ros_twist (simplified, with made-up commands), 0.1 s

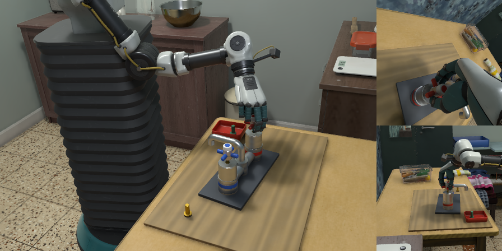R 524 -304 136, -1 1 -100, 34 -94 -1, 32, tips 15 24 125, 24 71 125, 7 70 125, -10 40 66, -21 39 60. Base. Camera 512 -1253 682, -16 85 -50, 99 15 -7

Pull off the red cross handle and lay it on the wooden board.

twist: {linear: {x: 0.000, y: 0.000, z: 0.000}, angular: {x: 0.00, y: 0.00, z: 0.00}}
gripper: {position: 0.023}
thumb: {thumb_x: 0.000, thumb_y: 0.030, thumb_z: 0.000}
index: {index_x: 0.000, index_y: -0.030, index_z: 0.000}
middle: {middle_x: 0.000, middle_y: -0.026, middle_z: 0.000}
ring: {ring_x: 0.000, ring_y: 0.000, ring_z: 0.000}
little: {little_x: 0.000, little_y: 0.000, little_z: 0.000}
cmd_vel: {linear: {x: 0.000, y: 0.000}, angular: {z: 0.00}}
